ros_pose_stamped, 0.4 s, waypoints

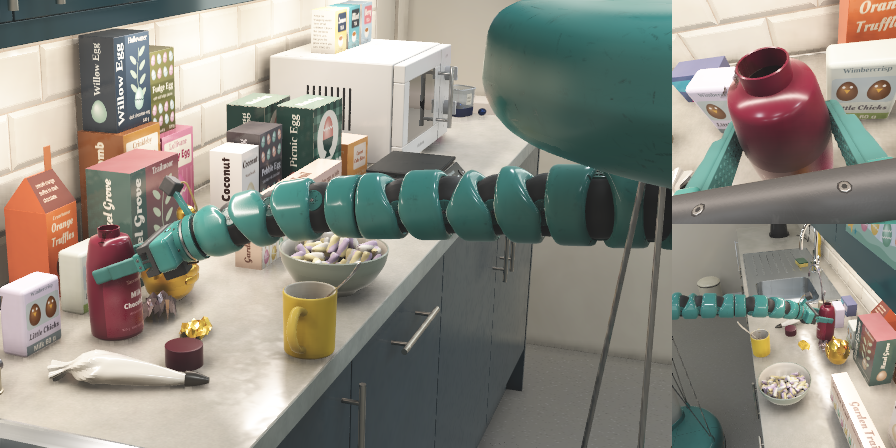R 721 508 109, 54 74 -39, 81 -58 2, 72. Camera -813 868 642, 87 -41 -29, -42 -91 2
pose: {position: {x: 0.7211, y: 0.5081, z: 0.1091}, orientation: {x: -0.739, y: -0.385, z: -0.495, w: 0.245}}
gripper: {position: 0.0720}

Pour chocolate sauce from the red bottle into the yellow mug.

pose: {position: {x: 0.7211, y: 0.5086, z: 0.1088}, orientation: {x: -0.738, y: -0.386, z: -0.497, w: 0.243}}
gripper: {position: 0.0666}
